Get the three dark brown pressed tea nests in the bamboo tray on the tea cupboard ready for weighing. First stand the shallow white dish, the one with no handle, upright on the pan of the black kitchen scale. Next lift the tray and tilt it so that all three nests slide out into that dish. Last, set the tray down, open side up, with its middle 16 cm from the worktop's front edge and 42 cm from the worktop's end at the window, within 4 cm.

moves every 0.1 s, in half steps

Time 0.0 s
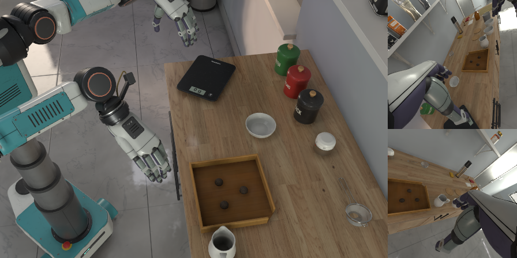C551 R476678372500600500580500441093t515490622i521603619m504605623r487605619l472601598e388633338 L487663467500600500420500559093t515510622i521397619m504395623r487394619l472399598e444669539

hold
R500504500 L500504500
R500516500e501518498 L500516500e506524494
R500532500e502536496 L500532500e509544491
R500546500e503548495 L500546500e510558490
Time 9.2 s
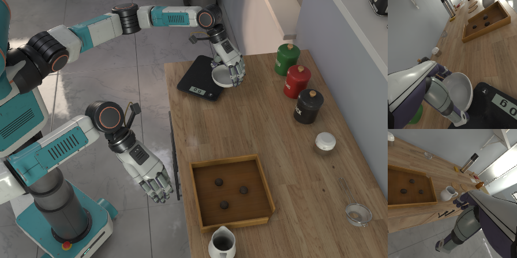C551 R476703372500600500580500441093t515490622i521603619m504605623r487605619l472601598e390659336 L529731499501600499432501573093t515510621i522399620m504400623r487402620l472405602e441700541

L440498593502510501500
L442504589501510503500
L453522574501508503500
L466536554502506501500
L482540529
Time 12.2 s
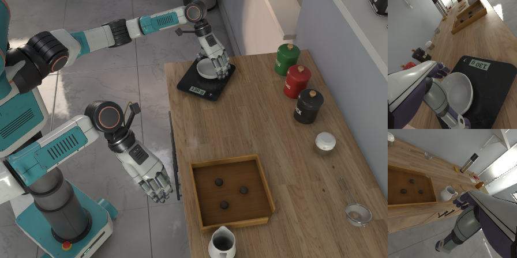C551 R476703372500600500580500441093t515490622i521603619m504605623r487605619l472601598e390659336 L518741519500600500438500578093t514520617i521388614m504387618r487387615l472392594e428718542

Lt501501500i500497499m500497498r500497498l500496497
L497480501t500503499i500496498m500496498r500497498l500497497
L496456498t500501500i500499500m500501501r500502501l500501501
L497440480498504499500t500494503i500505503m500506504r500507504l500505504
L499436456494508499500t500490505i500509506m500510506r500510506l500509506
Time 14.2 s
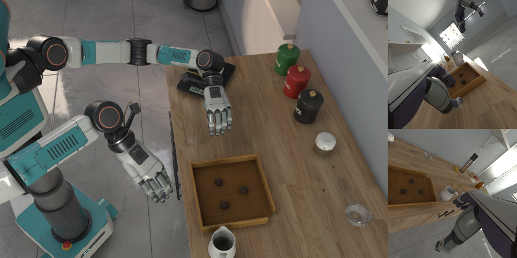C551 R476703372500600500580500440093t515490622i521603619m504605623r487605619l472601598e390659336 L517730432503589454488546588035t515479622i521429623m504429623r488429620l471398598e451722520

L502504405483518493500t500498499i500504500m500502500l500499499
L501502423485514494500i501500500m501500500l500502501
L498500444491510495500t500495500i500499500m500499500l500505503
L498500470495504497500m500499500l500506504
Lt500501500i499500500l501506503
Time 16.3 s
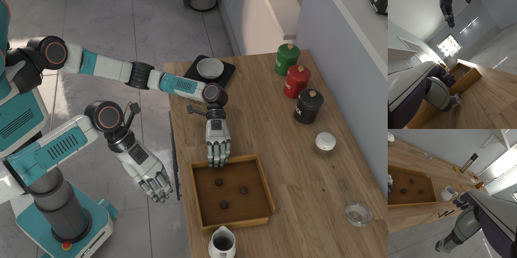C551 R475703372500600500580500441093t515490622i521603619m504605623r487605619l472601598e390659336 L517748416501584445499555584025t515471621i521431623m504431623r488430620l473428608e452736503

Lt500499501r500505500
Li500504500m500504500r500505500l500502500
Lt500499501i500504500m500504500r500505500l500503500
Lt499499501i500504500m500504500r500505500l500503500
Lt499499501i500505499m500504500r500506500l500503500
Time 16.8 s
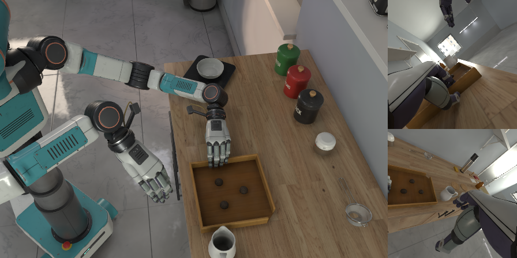C551 R475703372500600500580500441093t515490622i521603619m504605623r487605619l472601598e390659336 L517749416501584446499554584015t515467621i521437623m504437623r488438620l473432608e452736503

Lt499503501i500505499m500504500r500505500l500503500
Lm500504500r500506500l500504500
Li500497500m500504500r500506500l500506500
Lm500504501r500506500l500506500
Li500497501m500504501l500507500
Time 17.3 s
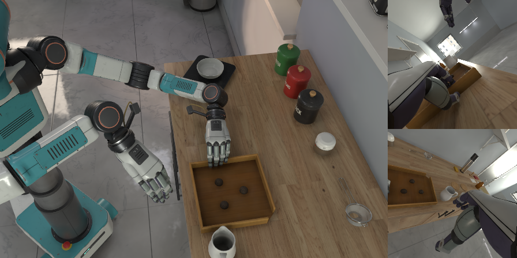C551 R475703372500600500580500441093t515490622i521603619m504605623r487605619l472601598e390659336 L517749416501584446499554584012t515467621i521437622m504443623r487447620l472439608e452736503

Li500496501m500505500r500501500l500507499
Lt500498500i500499500m500501499r500497499l500502500
Lt501488496i500505498m500502498
Lt502479492i499512497m500505497
Lt503477490i499512497m501508496r501502499
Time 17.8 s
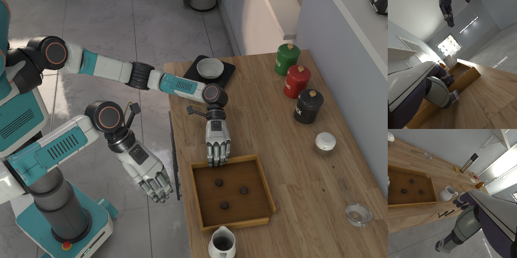C551 R476703372500600500580500441093t515490622i521603619m504605623r487605619l472601598e390659336 L517749416501584446499554584006t516463620i521439622m504445623r487444619l472442608e452736503

Li499511497m501510495l501503499
Lt502479491m501511495l501504499
Li500511497l501502500
Lt502479490l501500500
hold
Ll501502500
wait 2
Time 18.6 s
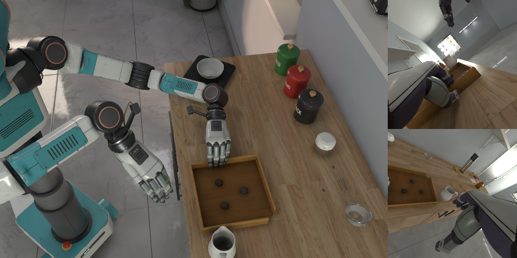C551 R476703372500600500580500441093t515490622i521603619m504605623r487605619l472601598e390659336 L517749416501584446499554584005t516462620i521439622m505445623r488445619l473443608e452736503

L500472500
L500446500
L500422500e516470513
L497410501e518464512
L499402502e520464509
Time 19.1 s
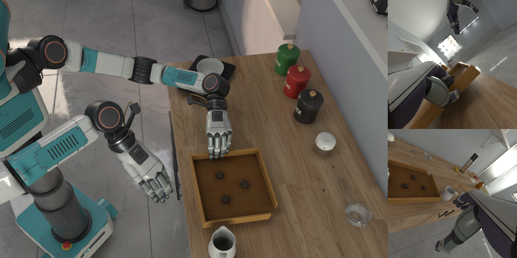C551 R476703372500600500580500440093t515490622i521603619m504605623r487605619l472601598e390658336 L517734416501584446498554584006t517462621i521439622m505445623r488445619l473444607e455730505

L500404500496500498500t499479491l499500500e521466503
L500408500
L497408501
L494408506498498499500
L489414517498496499500
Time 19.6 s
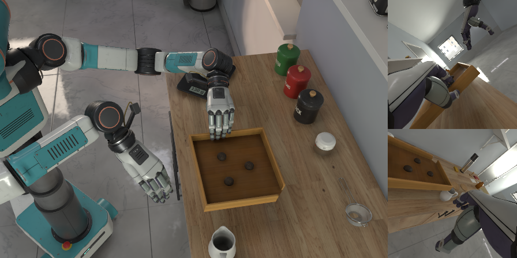C551 R476703372500600500580500441093t515490622i521603619m504605623r487605619l472601598e390659336 L517709416501584446498554584006t517462621i521439622m505445623r488445619l472444607e461719505

L469448545498490499500
L451484569497482501500
L441506579497482501500e430524587
L440514581498482499500t498480490i500513496l500501500e424548561
L441522584500480500500e416558550
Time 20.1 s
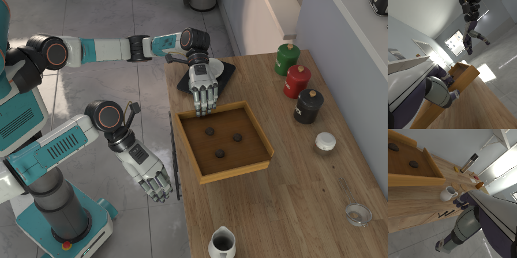C551 R476703372500600500580500441093t515490622i521603619m504605623r487605619l472601598e390658336 L505704434509584447486554583006t517462621i521439622m505445623r488445619l472445607e448722523

L439524587500478500500e409562542
L437522591500478500500
L437522591500478500500
L437524591500478500500
L437524591500480500500
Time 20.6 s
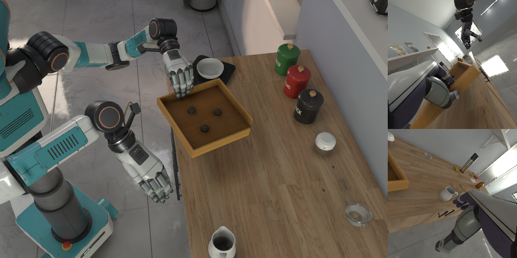C551 R476703372500600500580500441093t515490622i521603619m504605623r487605619l472601598e390659336 L489711458520584450468554578005t517463621i521439622m505445623r488445619l472445607e422738531

L437524591500480500500
L437524591502478501500
L437524591502478501500
L437524591500478500500
L437526591500478500500t497480491i499511497r500503499l501500500
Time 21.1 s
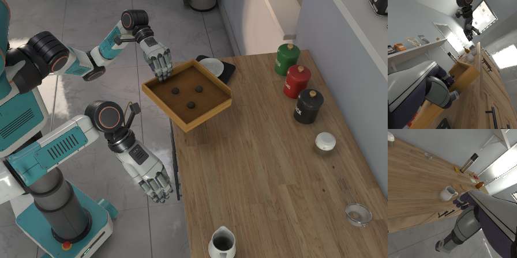C551 R476703372500600500580500441093t515490622i521603619m504605623r487605619l472601598e390659336 L472717483529585456452552571005t517463621i521439622m505445623r488445619l472445607e396749529

L435526590500480500500
L435524590499480502500
L438524589499478502500
L444522581500480500500
L450520571500484500500
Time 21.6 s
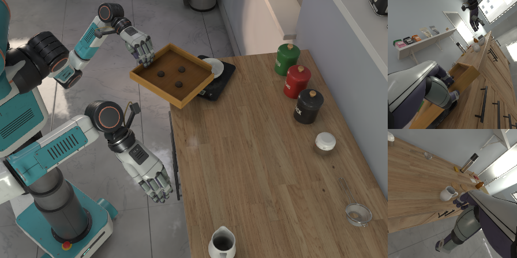C551 R476703372500600500580500441093t515490622i521603619m504605623r487605619l472601598e390659336 L456723507536586463439551560006t516463621i520439622m505445623r488445619l473445607e373752522

L461516554500488500500
L472512539500490500500
L484506521
hold
Lt496480491i500513496
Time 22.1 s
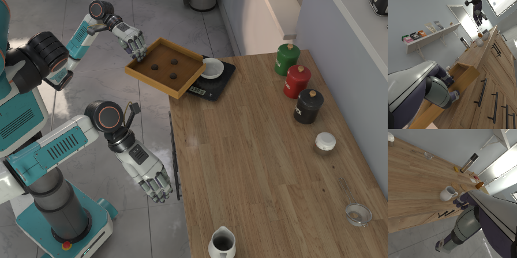C551 R476703372500600500580500441093t515490622i521603619m504605623r487605619l472601598e390659336 L450726516538586466434551556006t516463621i520439622m505445623r488445619l473445607e366752520

hold
L499498502
L504486502498500504500
L510470503497500510500i500510497l500501500
L513464505497502514500
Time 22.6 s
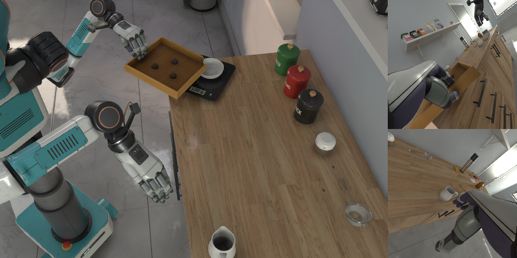C551 R476703372500600500580500441093t515490622i521603619m504605623r487605619l472601598e390659336 L451723516534588465432548555006t516463621i521440622m505446623r488445619l473445607e368749524

L512464507496502516500
L513468505495500513500
L511472504496500511500
L510476503497500510500
L510478503497500510500
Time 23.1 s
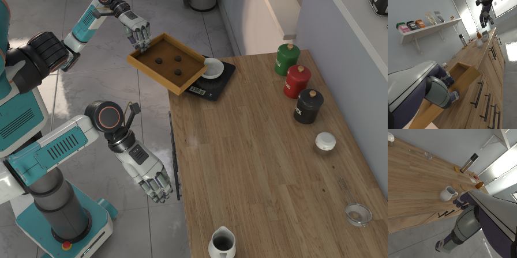C551 R476703372500600500580500441093t515490622i521603619m504605623r487605619l472601598e390659336 L454716517520590462426539555006t516463621i521439622m505446623r488445619l473445607e374740536

L511478504495500509500
L511476504495502509500
L511476504496502511500
L511476504496500511500
L513476505497500510500
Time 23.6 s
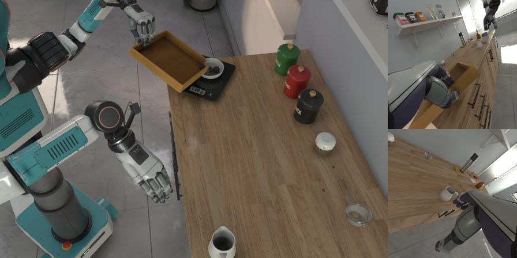C551 R476703372500600500580500441093t515490622i521603619m504605623r487605619l472601598e390659336 L457710518509591459422532554006t516463621i521439622m505446623r488445619l473445607e379732543

L514476503497500510500
L516478504496500511500t496480491i499511497l501500500
L516478504496500511500
L516476504496502511500
L516476504496502511500
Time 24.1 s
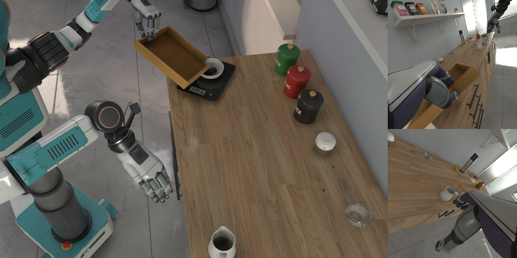C551 R476703372500600500580500441093t515490622i521603619m504605623r487605619l472601598e390659336 L461704519497590456419524554006t515463621i521439622m505446623r488446619l474445607e386724549

L518478505496500511500i500513496l499500500
L519478506496500511500
L518478505497500510500
L514480503497500510500
L508486502
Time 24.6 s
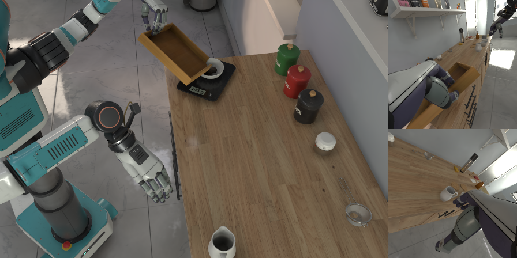C551 R476703372500600500580500441093t515490622i521603619m504605623r487605619l472601598e390659336 L465699520486587454417515554005t515463621i521440622m505446623r488446619l473445607e394716553

L504494502499500502500
hold
hold
hold
L478502495502500488500
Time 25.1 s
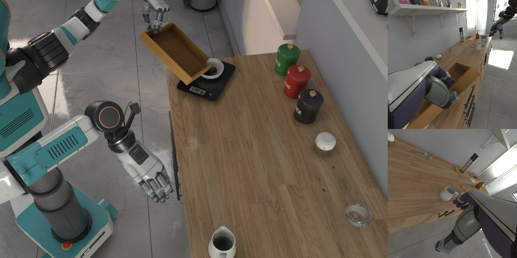C551 R476703372500600500580500440093t515490622i521603619m504605623r487605619l472601598e390659336 L466698520485587453417514554005t515463621i521440622m505446623r488446619l473445607e395715553

L454510489505500478500
L434516482506498472500
L433520477507500465500
L460528460506506464500
L497536443504510468500
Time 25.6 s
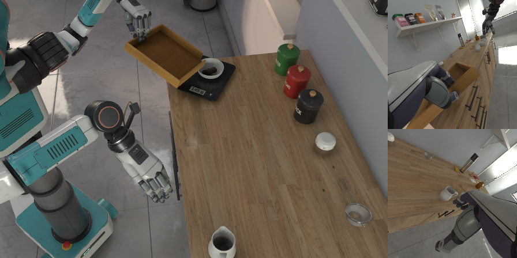C551 R475703372500600500580500441093t515490622i521603619m504605623r487605619l472601598e390659336 L453704514508591459423532556005t515463621i521440622m505446623r488446619l473445607e381731545

L535540435500514475500
L561538433499518481500
L571538432501520482500t498480491i500511497m500509496r500501500
L572538430501520482500
L572536430498518483500
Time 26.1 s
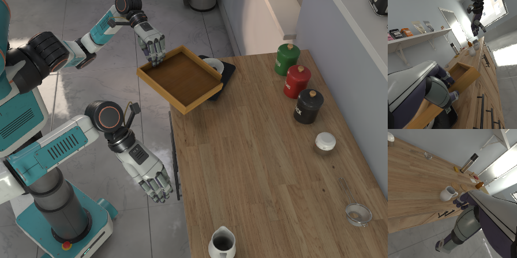C551 R476703372500600500580500441093t515490622i521603619m504605623r487605619l472601598e390659336 L468715495518589458441544567006t515463621i522439622m504446623r488445619l473445607e390740538

L573536433498518483500r500503499
L573538433499518481500
L573538433499518481500
L573536433500518484500
L573538433500518484500
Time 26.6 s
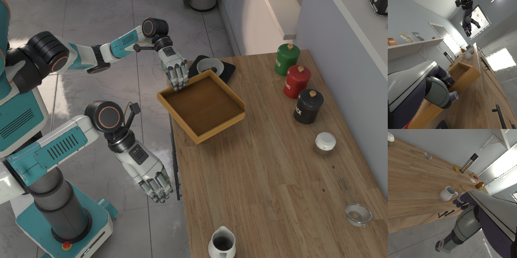C551 R476703372500600500580500440093t515490622i521603619m504605623r487605619l472601598e390659336 L488726476522586453461552576006t515463621i522439622m504446623r487445619l472444607e406743533

L572542435499516481500
L566548438498516483500
L546560457500510488500
L525570479499506493500
L509560496
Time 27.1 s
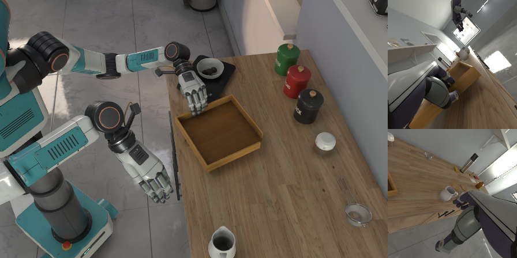C551 R476703372500600500580500440093t515490622i521603619m504605623r487605619l472601598e390659336 L503741462526583450476555580006t515463621i522439622m504446624r487445620l472444607e417746526

L500540500
L499526502
L499518502
L499508502
hold
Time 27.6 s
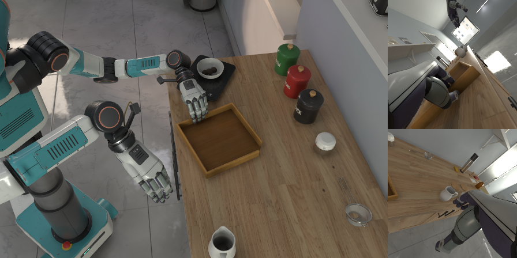C551 R476703372500600500580500441093t515490622i521603619m504605623r487605619l472601598e390659336 L503749462526583450477556580006t515463621i522439622m504445624r487445620l473445607e414749524

Lt499480492r501504498
hold
L498502499500500500500t499485494i499509497m500507496r500503499
Lt500495498i500503499m500503499r500501500
Lt500501500i500499500m501500500r500499500
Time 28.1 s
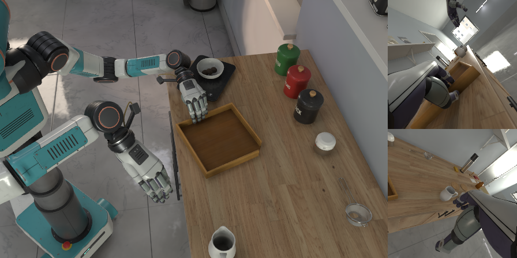C551 R475703372500600500580500441093t515490622i521603619m504605623r487605619l472601598e390659336 L503749462526583451476555580006t515463621i522439622m503445624r487444620l473445607e415749524

Lm501500500l500499500
Lt500501500m500499499r500499500l500498500
Lt499501500i500499500r500499500
L500500500t499503500i500497500m500497500r500497500l500496500
Lt499506500i500494500m500493499r500494500l500493500
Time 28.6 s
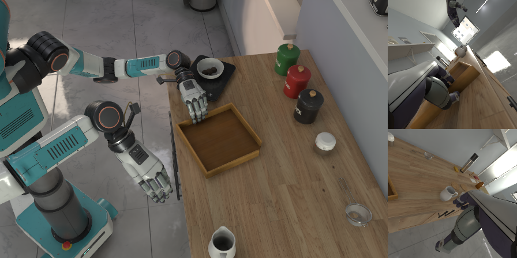C551 R476703372500600500580500441093t515490622i521603619m504605623r487605619l472601598e390659336 L503749462526583450476555580012t515465621i522435623m504442624r487441620l473441608e414749524

Lt500507500m500491499r500492500l499488500
Lt500507501i499497500m500494499l500492500
L500496500t500509502i499498500m500496500r500495500l500495500
L500474500t500513502i499495500m500495500r500494500l500495500
L499448502t500513502i500496500l500496500
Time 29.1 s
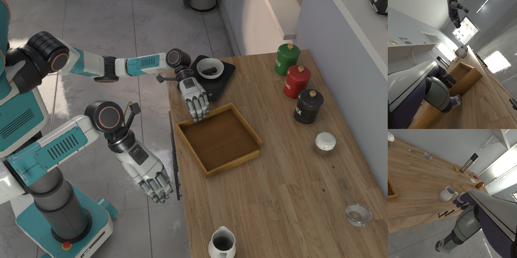C551 R476703372500600500580500441093t515490622i521603619m504605623r487605619l472601598e390659336 L503745462526583450476555580032t515477622i521428623m504431623r487431620l472429608e415748524

L494422511t500504500i500499500
L489410521i500499500m500497500r500497500l500497500
L481412535t500501500i500495500m500494500r500494500l500494499
L476422544t500505500i500491500m500491500r500491500l500491499
L478440540t500506500i500493500e498476524
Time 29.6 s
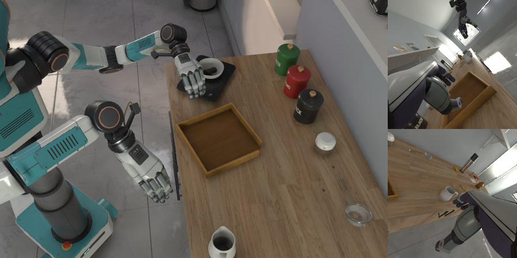C551 R476703372500600500580500441093t515490622i521603619m504605623r487605619l472601598e390659336 L499723470526583450476555580045t515482622i521421623m504423623r487422620l472421607e419741530

L482456529i500497500
L491476516m500498500
hold
L500500500
hold
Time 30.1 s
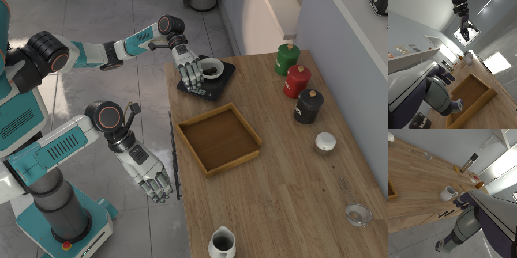C551 R476703372500600500580500441093t515490622i521603619m504605623r487605619l472601598e390659336 L498719473526583450476555580050t515485622i521419623m504420623r487420620l472418606e418739533

hold
hold
hold
hold
hold
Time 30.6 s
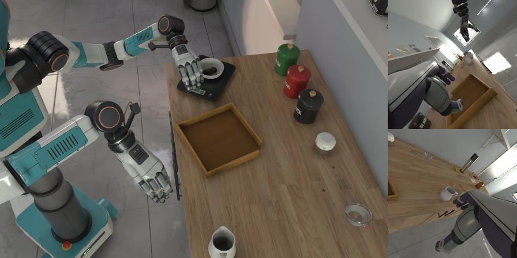C551 R476703372500600500580500441093t515490622i521603619m504605623r487605619l472601598e390659336 L498719473526583450477555580050t515485622i521419623m504420623r487420620l472418606e418739533

done
